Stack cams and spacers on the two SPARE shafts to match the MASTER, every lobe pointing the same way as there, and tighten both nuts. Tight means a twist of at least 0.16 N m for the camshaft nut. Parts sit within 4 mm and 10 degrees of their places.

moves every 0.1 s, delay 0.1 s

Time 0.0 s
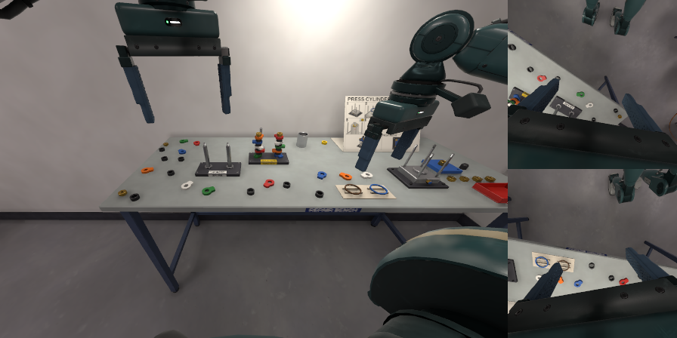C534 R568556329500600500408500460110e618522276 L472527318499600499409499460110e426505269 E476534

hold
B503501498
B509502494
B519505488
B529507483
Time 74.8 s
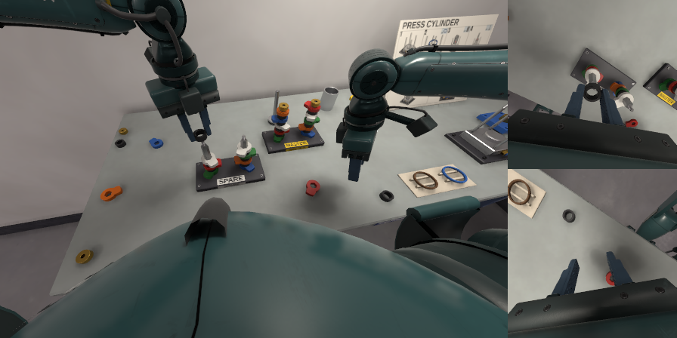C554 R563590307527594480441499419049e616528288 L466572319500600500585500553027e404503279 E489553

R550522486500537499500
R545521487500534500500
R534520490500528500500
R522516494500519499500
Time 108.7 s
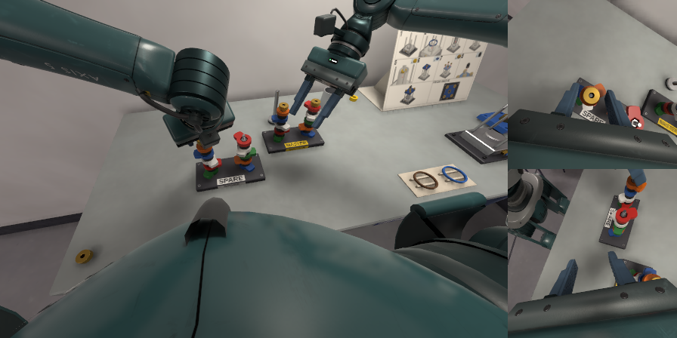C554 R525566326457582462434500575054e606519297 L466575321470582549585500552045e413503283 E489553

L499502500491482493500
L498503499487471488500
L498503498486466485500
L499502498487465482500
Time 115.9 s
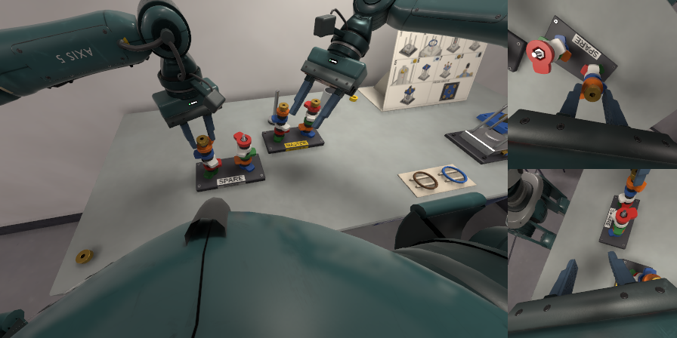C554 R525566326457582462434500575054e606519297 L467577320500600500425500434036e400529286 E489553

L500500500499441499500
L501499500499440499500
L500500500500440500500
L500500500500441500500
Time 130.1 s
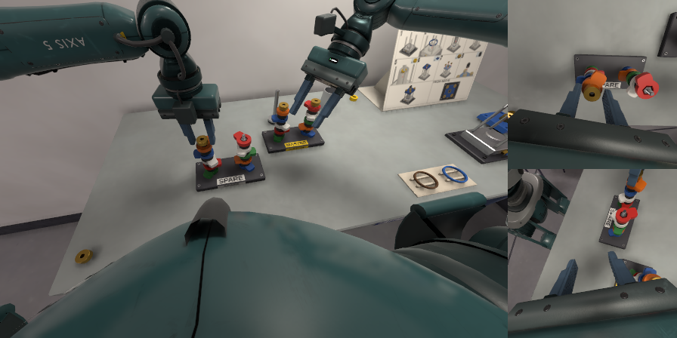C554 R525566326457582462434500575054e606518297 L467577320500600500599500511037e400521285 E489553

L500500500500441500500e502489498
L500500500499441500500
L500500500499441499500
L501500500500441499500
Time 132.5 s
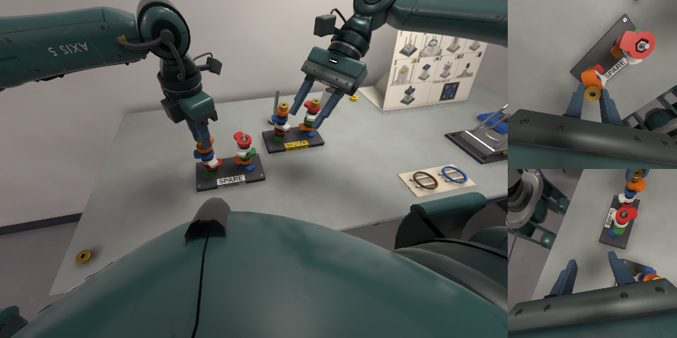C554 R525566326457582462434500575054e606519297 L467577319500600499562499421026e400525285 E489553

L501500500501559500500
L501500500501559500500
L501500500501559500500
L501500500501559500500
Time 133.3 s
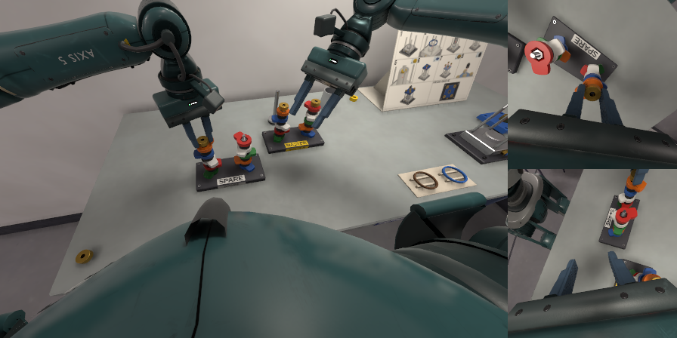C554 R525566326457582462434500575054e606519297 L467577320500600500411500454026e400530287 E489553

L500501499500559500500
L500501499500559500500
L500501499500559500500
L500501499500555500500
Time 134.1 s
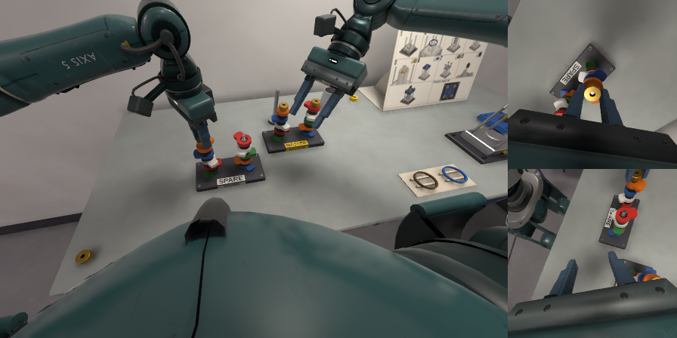C554 R525566326457582462434500575054e606519297 L467577320500600500435501576031e400533287 E489553

hold
L499501500500496500500
L499500500500477500500
L500500500500457500500
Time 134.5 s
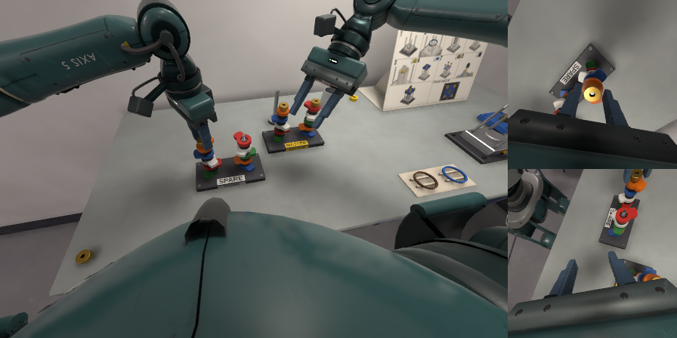C554 R525566326457582462434500575054e606519297 L467578320500600500431501572037e400533287 E489553

L500500500500447500500
L500500500500444500500e500493499
L500500500500444500500
L500500500499445499500
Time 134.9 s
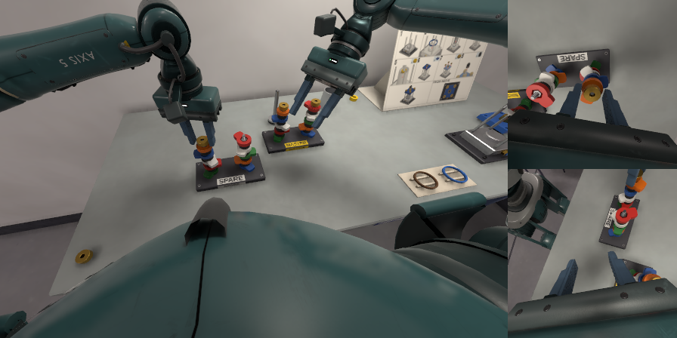C554 R525566326457582462434500575054e606518297 L467577320500600500400500502037e400531287 E489553

L500500500499445499500
L500499500500445500500
L500499500500445500500
L500500500500444499500e500494499
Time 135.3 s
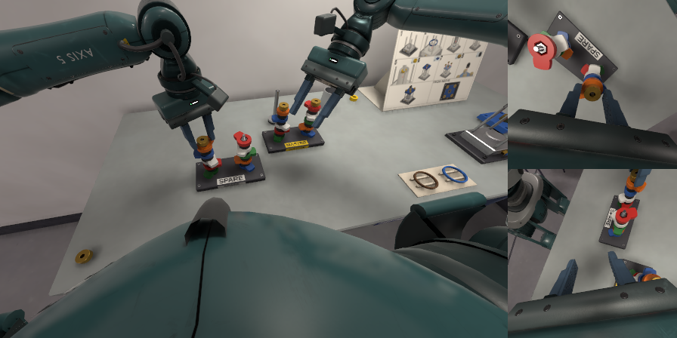C554 R525566326457582462434500575054e606518297 L467577320500600500431500428037e400530286 E489553

L500501500500444499500
L500500500500445499500
L500500500499445500500
L500500500499444500500e501492499
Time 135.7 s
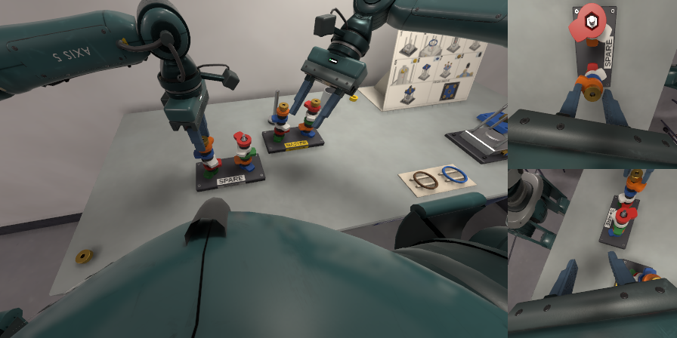C554 R525566326457582462434500575054e606519297 L467577320500600500507500400037e399528286 E489553

L500500500500444500500
L500499500500444500500
L500500500500445499500
L501500500500449499463
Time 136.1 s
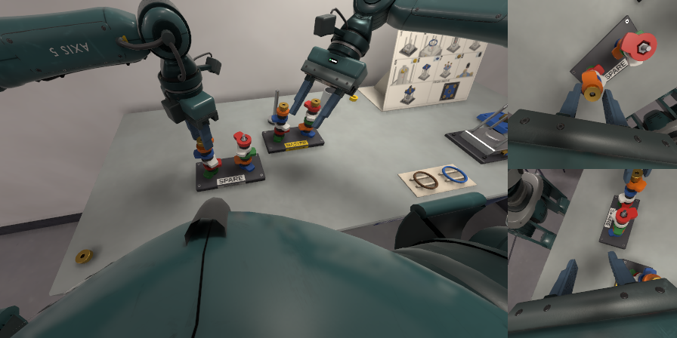C554 R525566326457582462434500575054e606519297 L467577320500600500579500438037e400525286 E489553

L500500500500468500500
L500500500
L500500500500498500500
hold
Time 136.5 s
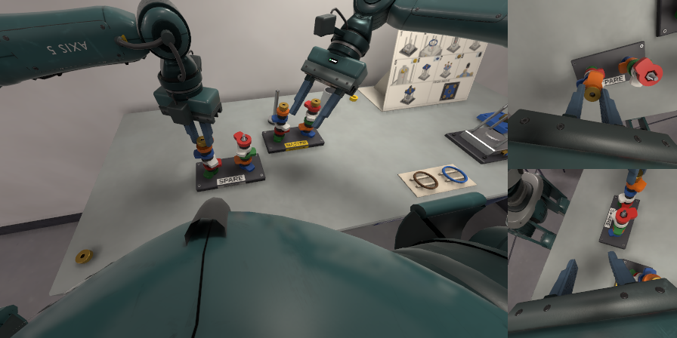C554 R525566326457582462434500575054e606519297 L467577320500600500596500473026e400524285 E489553

hold
L500500500500520500500
L500500500500540500500e499502500
L500500500500547500500
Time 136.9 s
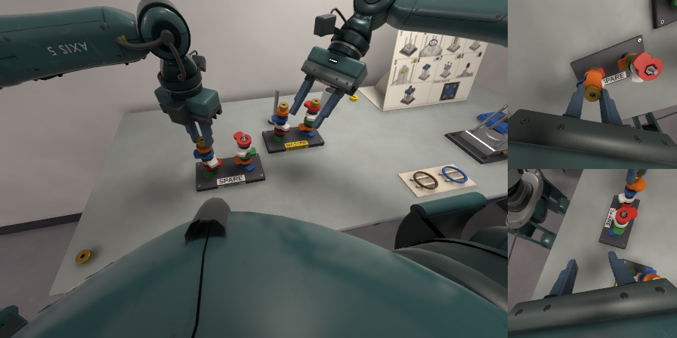C554 R525566326457582462434500575054e606519297 L467577320500600500589500454026e400524285 E489553

L500500500501546501500
L500500500501547501500
L500500500500547500500
L500500500500547500500
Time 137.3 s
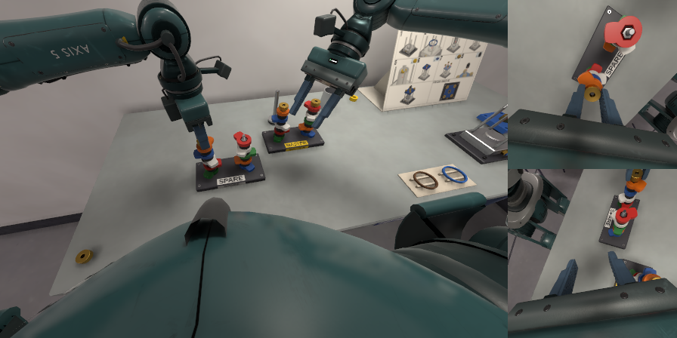C554 R525566326457582462434500575054e606519297 L467577319500600500538500408026e400526286 E489553

L500500500501547501500
L500500500501547501500
L500500500501547500500
L500500500500547500500
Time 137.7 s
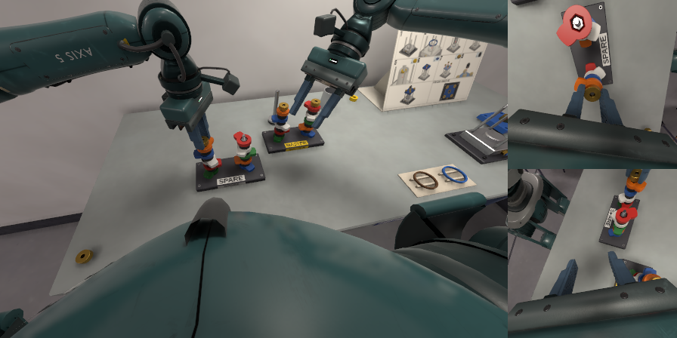C554 R525566326457582462434500575054e606519297 L467578319500600500470500405026e400528286 E489553

L500500500501546500500e500501500
L500500500501542500500
L500500500500537500500
L500500500500527500500
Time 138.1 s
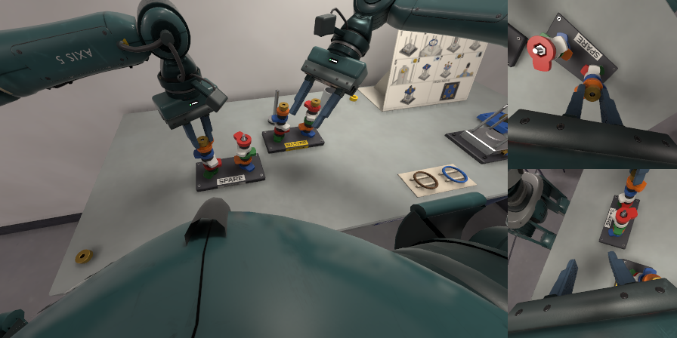C554 R525566326457582462434500575054e606518297 L467577319500600500418500442026e400530286 E489553

L500500500501517500500
L500500500501509500500
L500500500500504500500
hold
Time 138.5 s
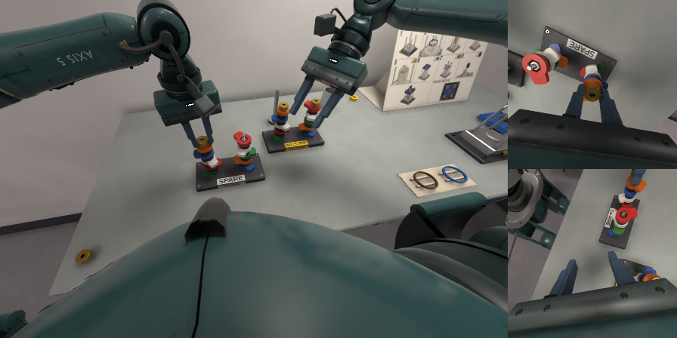C554 R525566326457582462434500575054e606518297 L467577319500600500408500461026e400530286 E489553

hold
L500500500500501500518
hold
hold
hold
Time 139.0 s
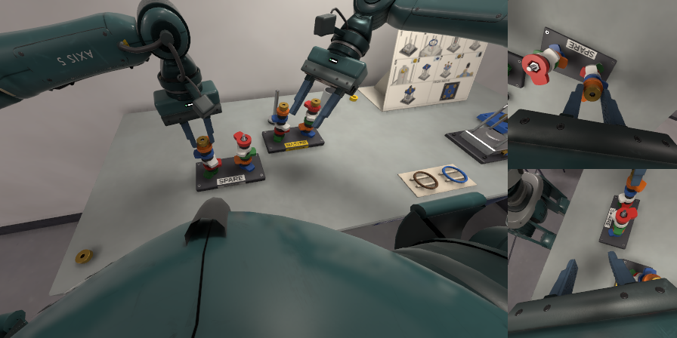C554 R525566326457582462434500575054e606518297 L467577319500600500407500462035e400530286 E489553

hold
hold
L499490499498497500500
L498473497496494498500
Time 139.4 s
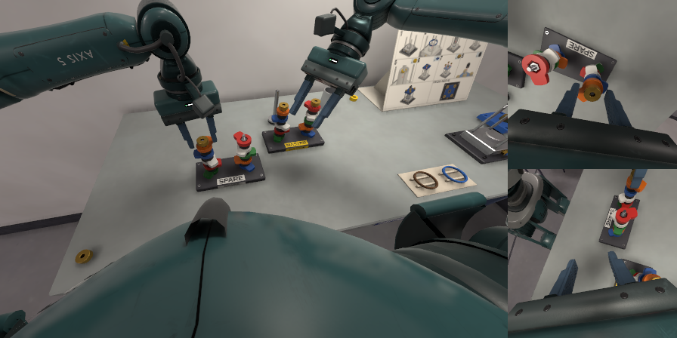C554 R525566326457582462434500575054e606518297 L467577319500600499407500462044e400530286 E489553

L488469487493489496500
L471483471490484494500
L459503461489482493500
L455518457489482493500e451516455
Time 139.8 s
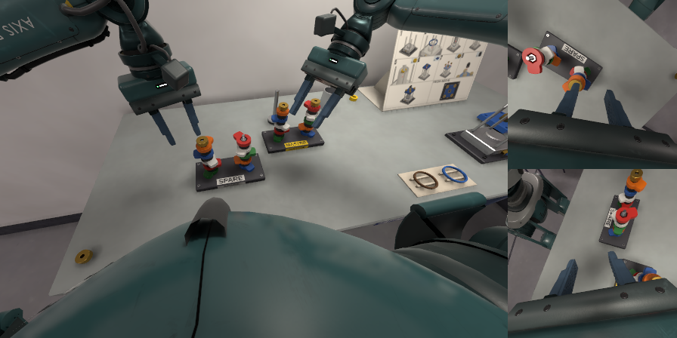C554 R525566326457582462434500575054e606518297 L459568311508599489416501445044e393528282 E489553

L456526457490484493500
L456529457491485493500
L456529458492485493500
L455528459493485492500
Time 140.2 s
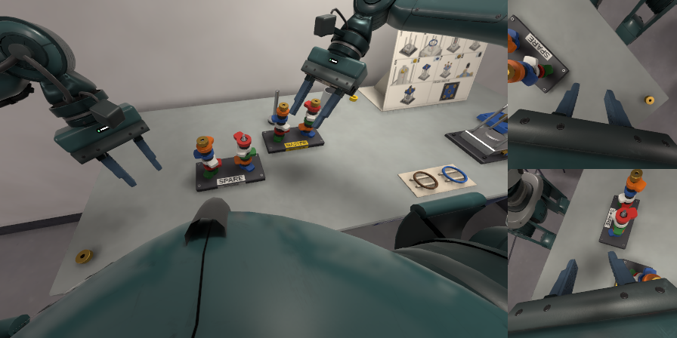C554 R525566326457582462434500575054e606519297 L440579293523595479432500427044e373537259 E489553

L455528460493485492500
L456528460493485492500
L456528460494485491500
L456527461495486491500
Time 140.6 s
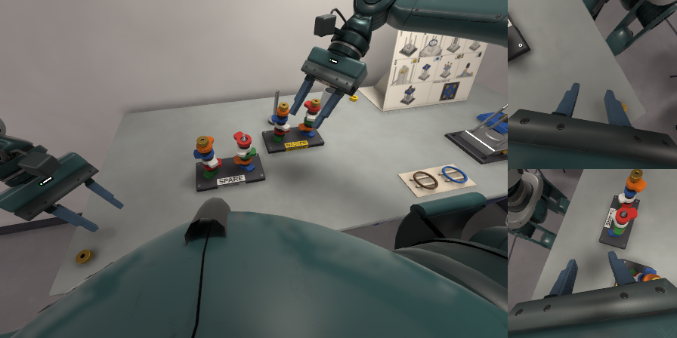C554 R525566326457582462434500575054e606519297 L421591275540589477451500413044e363542225 E489553

L461526466496488492500
L470523475497490494500
L482517484498493497500
L492508493499497499500
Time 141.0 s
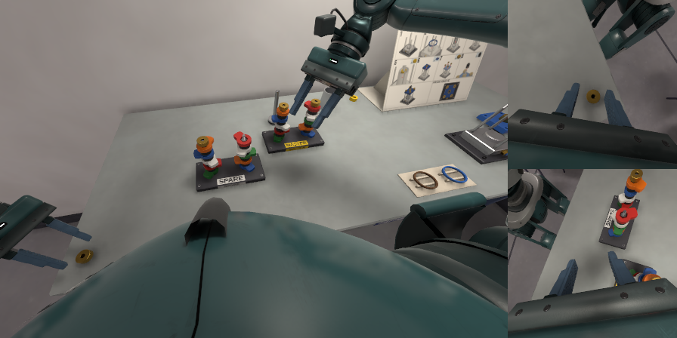C554 R525566326457582462434500575054e606519297 L406601262554582481467500406044e366538201 E489553

hold
hold
hold
hold
L503505501
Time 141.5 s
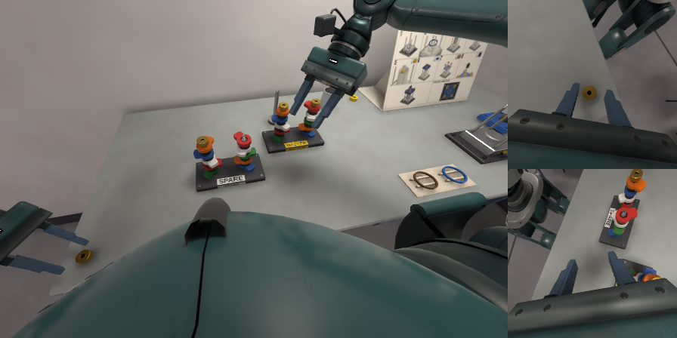C554 R525566326457582462434500575054e606519297 L405602261554582482468500405044e366538199 E489553

L505510501
L504512501
L502511500
L500508500
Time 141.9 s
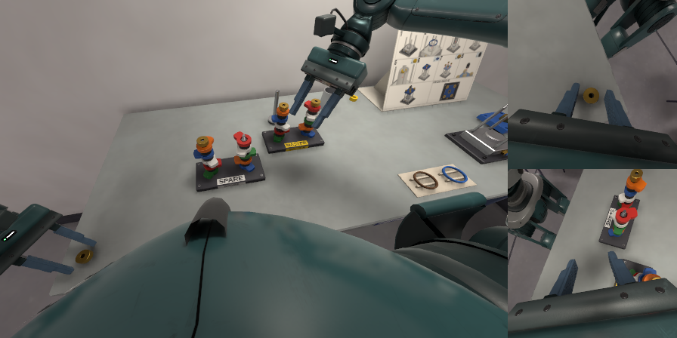C554 R525566326457582462434500575054e606519297 L407606262554582482468500405044e366538201 E489553

L500505500500500500460
L500503500500500500460
L500501500500500500460
hold
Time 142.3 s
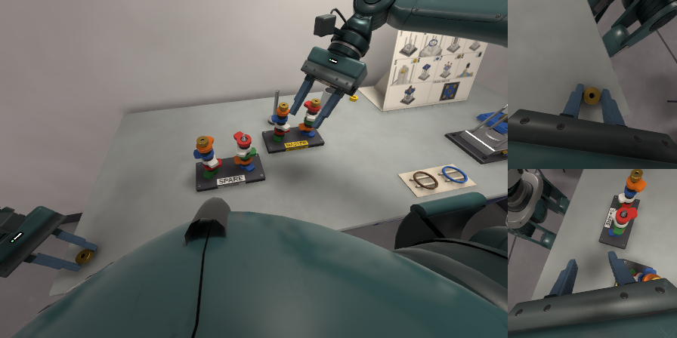C554 R525566326457582462434500575054e606519297 L407608262554582482468500405027e366538202 E489553

hold
hold
L501497501500499500500
L503483504500493500500
L508468508500487500500e503499487
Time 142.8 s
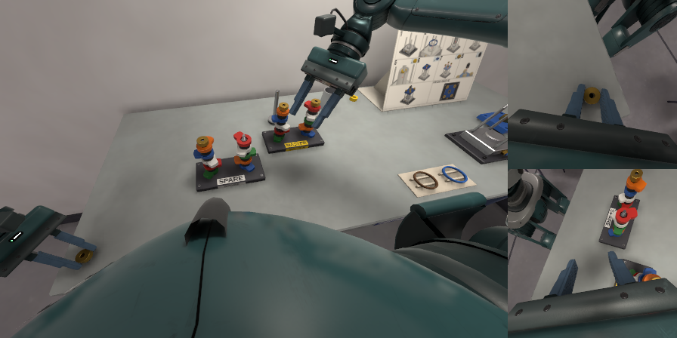C554 R525566326457582462434500575054e606519297 L407607262555582482470500405026e366538201 E489553

L521463521500480500500
L534466534500476499500
L542473541500475499500
L544478544501474499500
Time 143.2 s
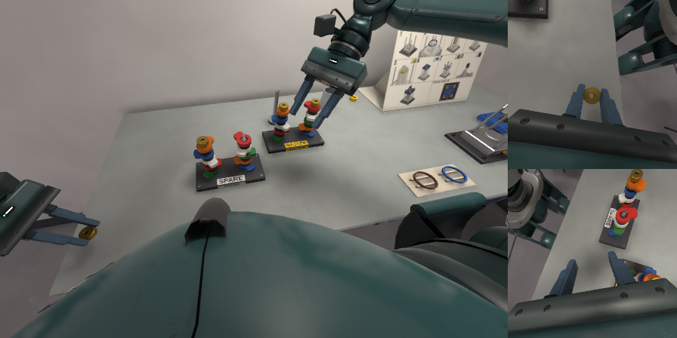C554 R525566326457582462434500575054e606519297 L418593273557582499500499400026e366538200 E489553

L545479545501474499500
L546479544501475499500
L547479543501475499500
L548478542501474499500e502498564
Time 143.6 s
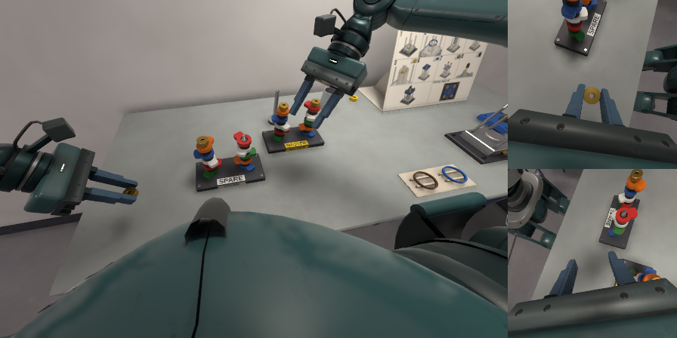C554 R525566326457582462434500575054e606519297 L437584291553582520536499407026e363541216 E489553

L549477540501474499500
L550477537501475499500
L551477535501474499500
L552476533500474499500
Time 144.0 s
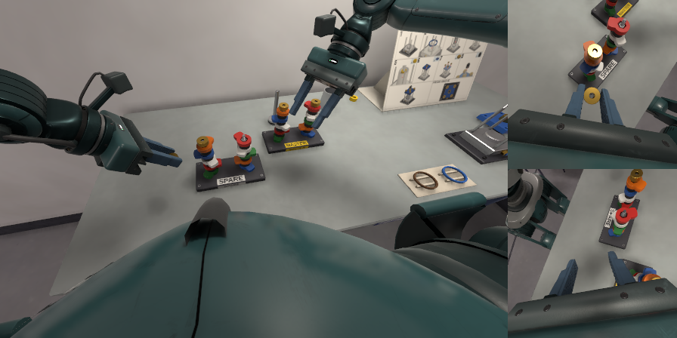C554 R525566326457582462434500575054e606518297 L458575308542582539568499427026e367539246 E489553

L553475530500475500500e554473574
L553476528500475500500e561469564
L552483526501473500500e567471554
L549494523501473499500
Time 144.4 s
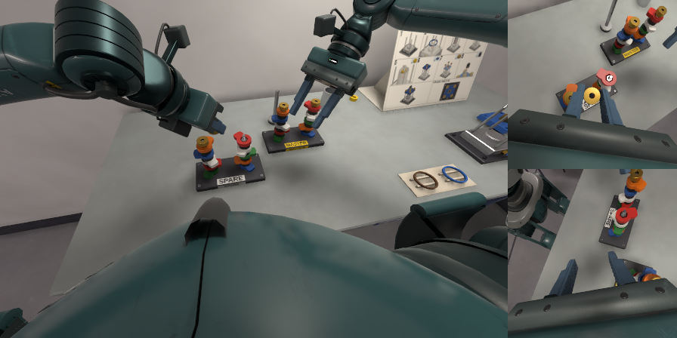C554 R525566326457582462434500575054e606518297 L480565320524583551591500458026e389528278 E489553

L533512515500479499500
L515524507500486500500
L503519502500493500500
L500507501
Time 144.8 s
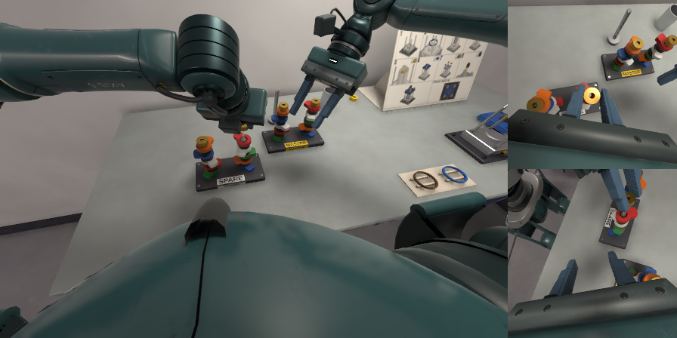C554 R525566326457582462434500575054e606518297 L492570326509582556599500484026e411525291 E489553

hold
L499500500500500500500
L499501500
L499504501
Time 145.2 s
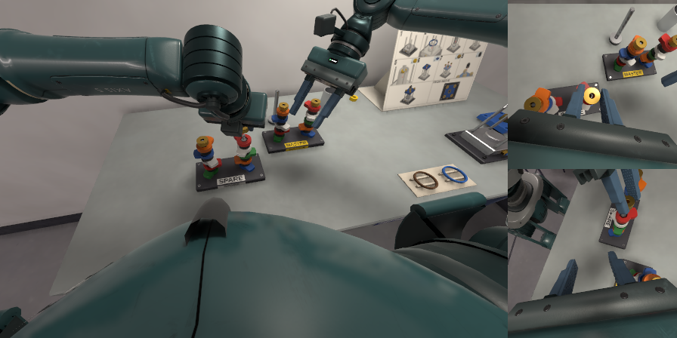C554 R525566326457582462434500575054e606518297 L492571326509582556599500485026e412526292 E489553

L500507501
L500507501
L500506500
L500505500
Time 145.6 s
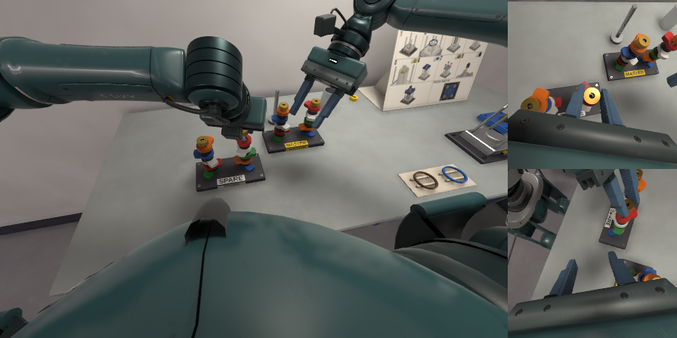C554 R525566326457582462434500575054e606519297 L491573327509582556599500485026e411527292 E489553

L500504500
L500504500
L500504500
hold
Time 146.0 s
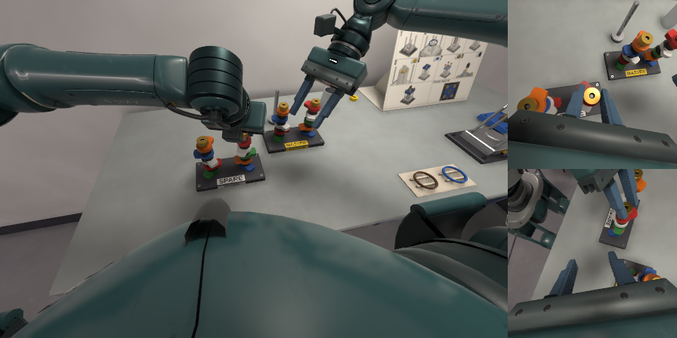C554 R525566326457582462434500575054e606519297 L492575327509582556599500485026e411528292 E489553

L500501500
hold
hold
L499501500501500500519
hold
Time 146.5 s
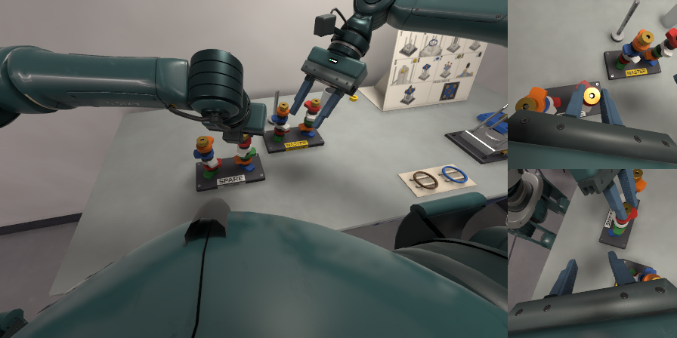C554 R525566326457582462434500575054e606518297 L492576326509582556599500485026e411528292 E489553

hold
hold
hold
hold
L500500500496491500500
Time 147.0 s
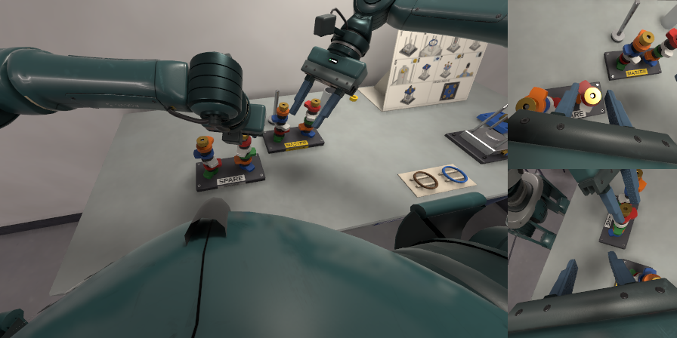C554 R525566326457582462434500575054e606518297 L491576326509582557599500485045e411529292 E489553

L499500501489474500500
L498501501485461498500e534495510
L498501499484455496500
L497501498484454494500e524496505
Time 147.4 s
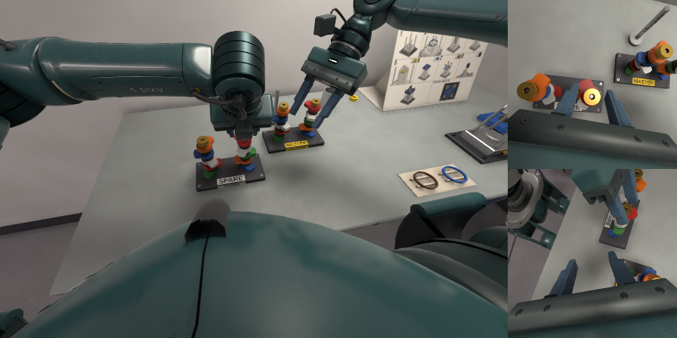C554 R525566326457582462434500575054e606518297 L491576327492589546598499519045e420528295 E489553

L498502497485454491500e514495502
L500501496487455488500
L501501496489454486500
L502501497492456485500
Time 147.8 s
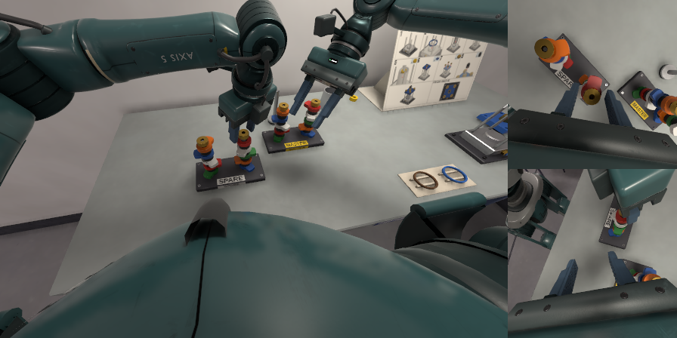C554 R525566326457582462434500575054e606518297 L490576325483597515564499577045e427527297 E489553

L502500499495460486500
L502500500497471489500
L501500500498486495500
hold
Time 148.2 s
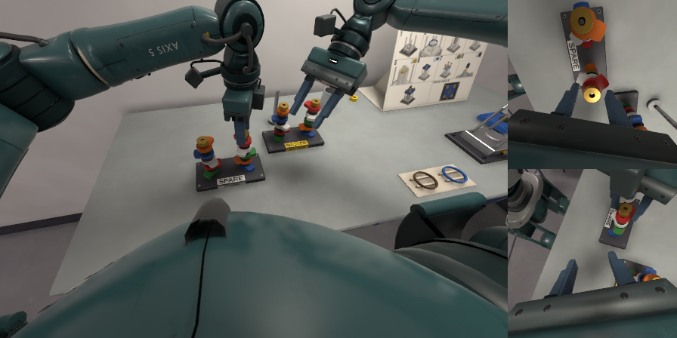C554 R525566326457582462434500575054e606519297 L491576325499600500512500599045e423532296 E489553

hold
hold
L500499499
L500499499501501500460
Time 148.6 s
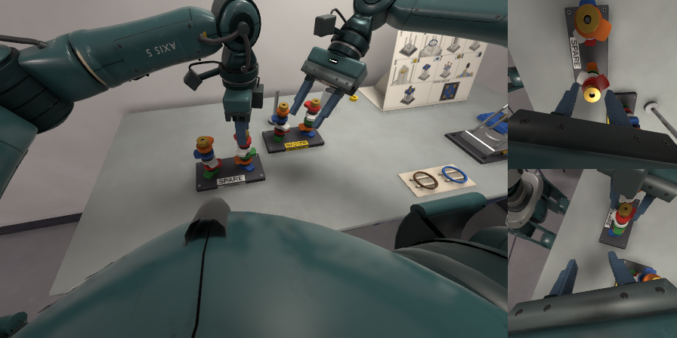C554 R525566326457582462434500575054e606519297 L491577325500600499508501600045e422532296 E489553

L500499500501500500460
L500499500500500500460
L500500500500500500467
hold
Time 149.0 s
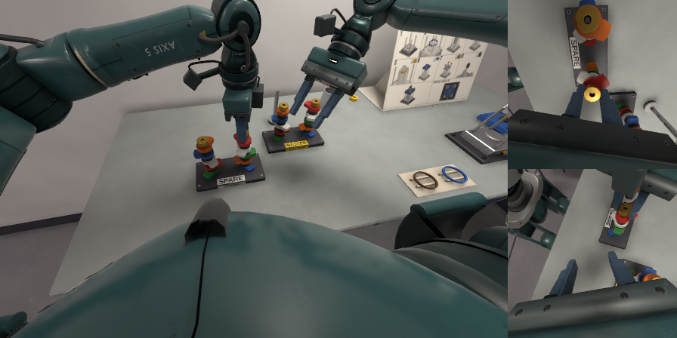C554 R525566326457582462434500575054e606519297 L491576325500600500509500600027e422532296 E489553

hold
L500500499500504500500
L500501499500524500500
L500501499500545500500
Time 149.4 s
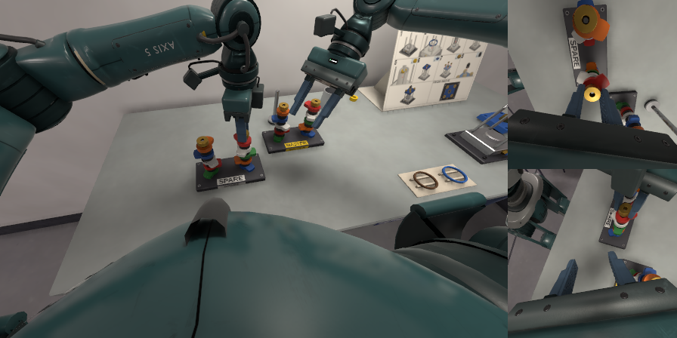C554 R525566326457582462434500575054e606519297 L491576325500600500515500599026e422532296 E489553

L500502499500555500500
L500502499500558501500
L500502499500558501500
L500502499500558500500
